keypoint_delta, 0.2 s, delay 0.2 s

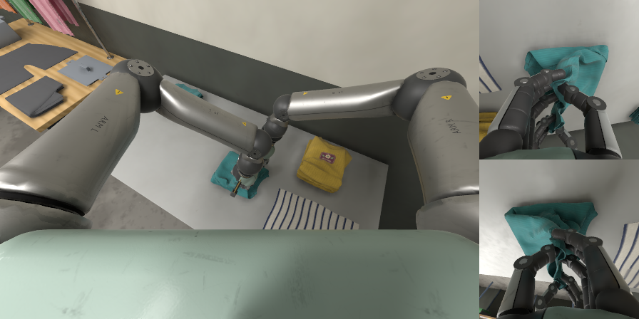R 71 669 375, -20 98 0, 84 17 -52, 0, tips 0 -3 142, 23 -1 142, 0 14 147, -23 0 143. L 8 668 283, -10 98 18, -84 -18 51, 2, tips 0 6 142, 23 0 142, 0 -14 147, -23 -5 144. Base. Head 0 60. Camera 1584, 0 87 49, 100 0 0

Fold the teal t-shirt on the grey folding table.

R505506496494499505493500506t500515491i500498499m500483493r500497498 L505505497498499500490499505t500484491i500501499m500516494r500507497 B500500500 E500499
